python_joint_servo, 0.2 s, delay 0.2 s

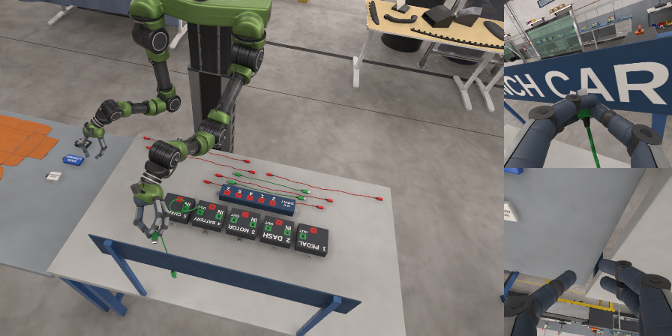R joints 25 -11 130 -19 -61 -121, 489 -407 107, 59 1 -81, -27 94 -19, 27, tips 0 -23 146, 12 21 147, -12 21 146. L joints -11 55 71 3 -63 80, 914 142 414, 85 45 -28, 33 -86 -38, 0, tips 0 10 145, 12 2 143, -12 -16 146. Torso joints 637. Base. Camera 1242 441 1203, -63 -7 -78, -22 97 8
right.servo_j([0.437, -0.194, 2.266, -0.328, -1.071, -2.113])
right.gripper.move(0.027)
right.move_thumb(0.000, -0.023, 0.146)
right.move_index(0.012, 0.021, 0.147)
right.move_middle(-0.012, 0.021, 0.146)
left.servo_j([-0.187, 0.958, 1.238, 0.055, -1.097, 1.392])
left.gripper.move(0.000)
left.move_thumb(0.000, 0.010, 0.145)
left.move_index(0.012, 0.002, 0.143)
left.move_middle(-0.012, -0.016, 0.146)
torso.move(0.637)
base.move(0.000, 0.000, 0.000)

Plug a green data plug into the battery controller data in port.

right.move_thumb(0.000, -0.023, 0.145)
left.servo_j([-0.185, 0.957, 1.243, 0.058, -1.101, 1.390])
left.move_thumb(0.000, -0.003, 0.139)
left.move_index(0.012, 0.006, 0.140)
left.move_middle(-0.012, 0.005, 0.137)
